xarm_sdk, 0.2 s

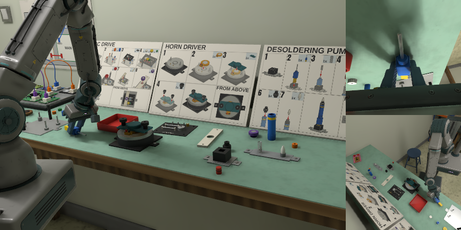R 528 32 19, 26 51 -82, -82 56 9, 25. Base. Camera -769 -611 518, 93 19 -32, 18 -98 -8
arm.set_servo_cartesian([527.6, 31.6, 19.0, 173.7, 34.3, -127.7])
arm.set_gripper_position(190)
base.move(0.0, 0.0, 0.0)

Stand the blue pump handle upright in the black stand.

arm.set_servo_cartesian([527.7, 30.9, 25.9, 173.8, 34.3, -127.8])
arm.set_gripper_position(110)
base.move(-0.1, 0.0, 0.0)
